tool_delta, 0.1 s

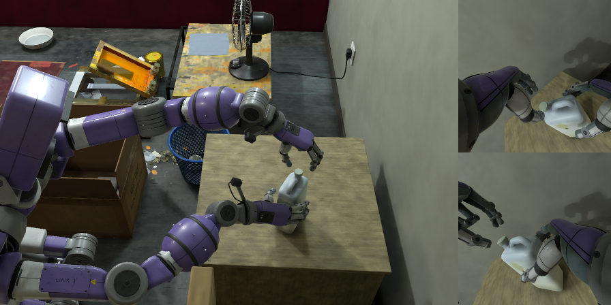R 153 1005 794, 47 42 77, 85 0 -52, 85, tips 15 -3 124, 21 97 126, 4 97 125, -12 98 122. L 182 915 841, 18 98 0, -95 17 27, 48, tips 15 -15 124, 23 -78 125, 6 -78 125, -10 -40 66. Camera 1660, -1 72 70, 100 1 0

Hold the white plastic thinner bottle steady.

R503500511500500500501t500500500m500500500r500500500 L501502501501500511501t500500500i500499500m500500500r500500500
